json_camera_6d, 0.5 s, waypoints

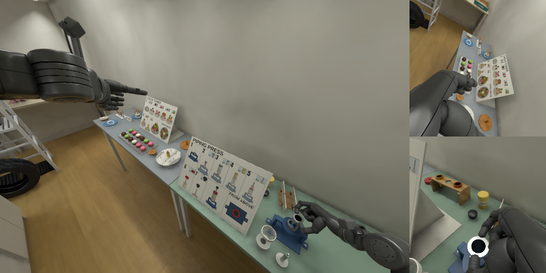R 351 316 524, -57 57 60, 26 -57 78, 18, tips 17 24 107, 17 69 108, 6 45 63, -10 42 56, -22 42 51. L -243 -138 450, 46 -11 88, 89 4 -45, 96, tips 15 12 123, 21 -106 124, 4 -106 125, -13 -107 122, -28 -104 102. Base. Head 6 36. Camera 694, 0 -81 -58
{"right": {"position": [0.351, 0.316, 0.524], "rotation": [-0.784, -0.595, -0.176, 0.256, -0.569, 0.781], "gripper": 0.018, "thumb": [0.017, 0.024, 0.107], "index": [0.017, 0.069, 0.108], "middle": [0.006, 0.045, 0.063], "ring": [-0.010, 0.042, 0.056], "little": [-0.022, 0.042, 0.051]}, "left": {"position": [-0.243, -0.138, 0.450], "rotation": [-0.012, -0.993, -0.118, 0.890, 0.043, -0.454], "gripper": 0.096, "thumb": [0.015, 0.012, 0.123], "index": [0.021, -0.106, 0.124], "middle": [0.004, -0.106, 0.125], "ring": [-0.013, -0.107, 0.122], "little": [-0.028, -0.104, 0.102]}, "base": [0.000, 0.000, 0.000], "head": [0.112, 0.624]}

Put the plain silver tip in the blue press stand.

{"right": {"position": [0.350, 0.315, 0.527], "rotation": [-0.784, -0.595, -0.176, 0.257, -0.569, 0.781], "gripper": 0.003, "thumb": [0.017, 0.028, 0.105], "index": [0.018, 0.063, 0.106], "middle": [0.006, 0.045, 0.063], "ring": [-0.011, 0.042, 0.056], "little": [-0.021, 0.041, 0.052]}, "left": {"position": [-0.243, -0.138, 0.450], "rotation": [-0.012, -0.993, -0.116, 0.890, 0.043, -0.454], "gripper": 0.096, "thumb": [0.015, 0.012, 0.123], "index": [0.021, -0.106, 0.124], "middle": [0.004, -0.106, 0.125], "ring": [-0.013, -0.107, 0.122], "little": [-0.028, -0.104, 0.102]}, "base": [0.000, 0.000, 0.000], "head": [0.112, 0.624]}
